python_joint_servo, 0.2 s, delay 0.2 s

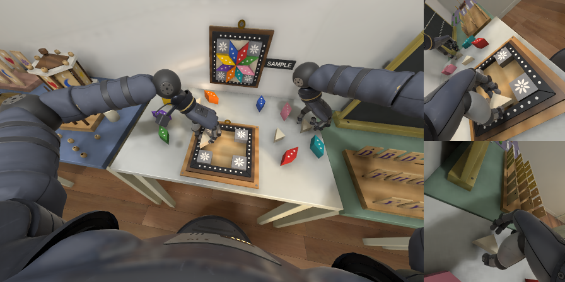R joints 98 34 -115 79 82 -103 149, 571 -321 32, 0 0 -100, -28 -96 0, 50, tips 15 13 125, 24 79 126, 7 78 126, -10 40 66, -22 39 59. L joints 77 47 -81 115 98 -61 -29, 425 75 56, 0 2 -100, 4 100 2, 23, tips 15 -26 124, 24 -63 125, 7 -64 125, -11 -42 56, -22 -42 51. Torso joints 591. Base. Camera 121 10 491, 56 8 -83, 14 -99 0
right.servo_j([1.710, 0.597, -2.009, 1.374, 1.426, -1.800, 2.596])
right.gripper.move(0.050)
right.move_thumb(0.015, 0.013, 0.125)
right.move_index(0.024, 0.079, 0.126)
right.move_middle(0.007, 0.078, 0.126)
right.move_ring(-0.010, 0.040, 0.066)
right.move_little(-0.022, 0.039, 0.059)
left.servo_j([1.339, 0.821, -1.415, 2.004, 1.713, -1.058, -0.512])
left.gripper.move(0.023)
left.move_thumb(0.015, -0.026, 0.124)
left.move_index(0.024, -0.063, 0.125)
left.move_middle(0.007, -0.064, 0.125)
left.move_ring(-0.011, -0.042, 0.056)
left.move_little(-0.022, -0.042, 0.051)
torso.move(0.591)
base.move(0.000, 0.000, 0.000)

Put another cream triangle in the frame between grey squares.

right.servo_j([1.698, 0.595, -2.010, 1.372, 1.419, -1.791, 2.602])
right.gripper.move(0.035)
right.move_thumb(0.015, 0.020, 0.125)
right.move_index(0.024, 0.069, 0.126)
right.move_middle(0.007, 0.068, 0.126)
right.move_little(-0.021, 0.039, 0.059)
left.servo_j([1.307, 0.822, -1.428, 1.998, 1.685, -1.036, -0.526])
left.gripper.move(0.008)
left.move_thumb(0.016, -0.038, 0.121)
left.move_index(0.023, -0.057, 0.124)
left.move_middle(0.006, -0.059, 0.123)
left.move_ring(-0.010, -0.042, 0.056)
